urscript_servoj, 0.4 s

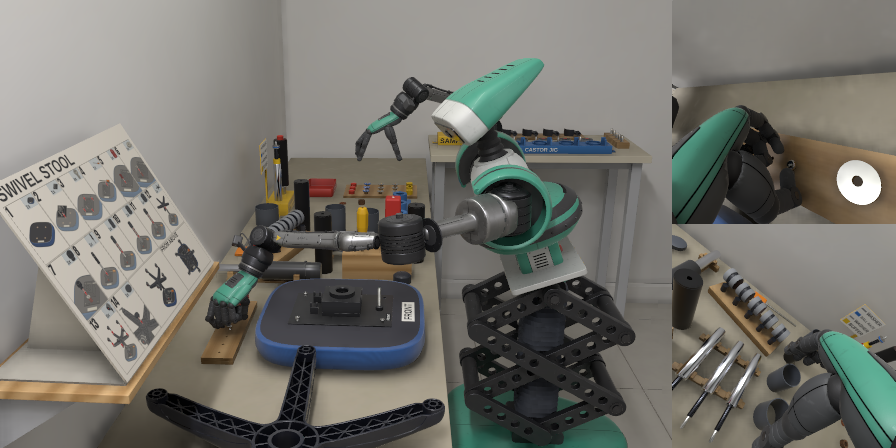R joints 41 105 19 134 102 -82 47, 426 -265 284, 0 0 -100, 100 0 0, 96, tips 15 -12 123, 21 106 124, 4 106 125, -13 107 122, -28 104 102. L joints 108 40 -96 63 56 -71 76, 744 352 24, -1 0 -100, -71 -71 1, 9, tips 18 -30 106, 18 -64 107, 6 -43 73, -10 -40 65, -21 -39 59. Torso joints 93. Base. Camera 334 1804 777, 10 -94 -32, -99 -10 -2
servoj([0.7143, 1.8354, 0.3349, 2.3332, 1.7840, -1.4259, 0.8280]) # right
rq_move(0) # right
set_thumb([0.015, -0.012, 0.123]) # right
set_index([0.021, 0.106, 0.124]) # right
set_middle([0.004, 0.106, 0.125]) # right
set_ring([-0.013, 0.107, 0.122]) # right
set_little([-0.028, 0.104, 0.102]) # right
servoj([1.8795, 0.7047, -1.6738, 1.1007, 0.9747, -1.2343, 1.3287]) # left
rq_move(231) # left
set_thumb([0.018, -0.030, 0.106]) # left
set_index([0.018, -0.064, 0.107]) # left
set_middle([0.006, -0.043, 0.073]) # left
set_ring([-0.010, -0.040, 0.065]) # left
set_little([-0.021, -0.039, 0.059]) # left
set_torso([0.093])
set_base([0.000, 0.000, 0.0000])

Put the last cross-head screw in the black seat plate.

servoj([1.8642, 0.7002, -1.6743, 1.0932, 0.9667, -1.2208, 1.3361]) # left
rq_move(237) # left
set_thumb([0.017, -0.031, 0.106]) # left
set_index([0.018, -0.063, 0.107]) # left
set_middle([0.006, -0.043, 0.074]) # left
set_ring([-0.010, -0.040, 0.066]) # left
